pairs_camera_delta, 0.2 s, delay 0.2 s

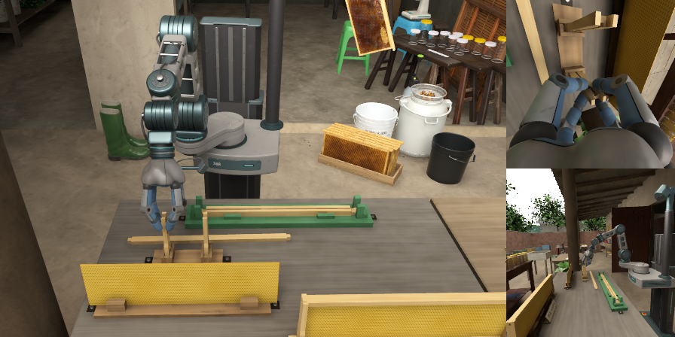R -218 133 1084, 1 99 11, -66 9 -75, 17, tips 0 -19 157, 18 0 158, 0 17 158, -17 0 157. Base. Camera 833, 2 -84 -54

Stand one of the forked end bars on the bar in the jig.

position x=+0 y=-6 z=-4 grip=-17 thumb thumb_x=+0 thumb_y=+13 thumb_z=-8 index index_x=-22 index_y=+0 index_z=-14 middle middle_x=+0 middle_y=-22 middle_z=-14 ring ring_x=+21 ring_y=+0 ring_z=-13
